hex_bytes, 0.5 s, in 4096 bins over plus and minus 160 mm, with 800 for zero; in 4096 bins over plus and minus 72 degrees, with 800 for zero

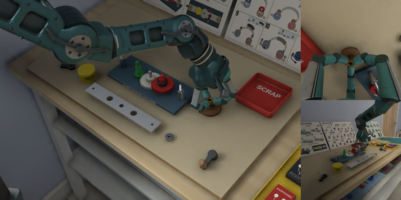R 73 860 790, 1 100 0, -98 1 21, 13, tips 0 -16 136, 12 7 136, -13 7 136. Base. Camera 894, -7 72 69, 100 9 0

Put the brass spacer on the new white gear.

76B987534800800800FFF800800800800800800800800800800800800
